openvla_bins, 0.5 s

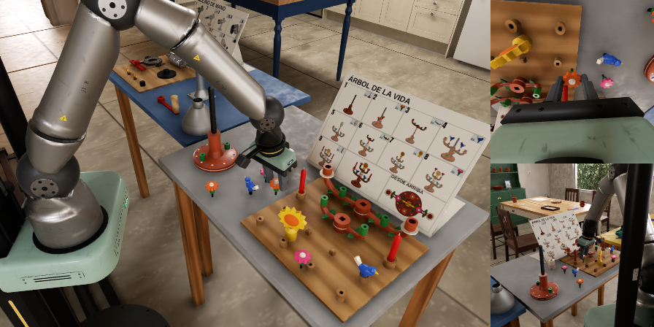R 81 47 958, 16 69 71, -70 -43 57, 35. Base. Camera 1514, -1 -80 -60

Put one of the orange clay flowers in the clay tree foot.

43 90 146 129 152 146 69 128 128 128
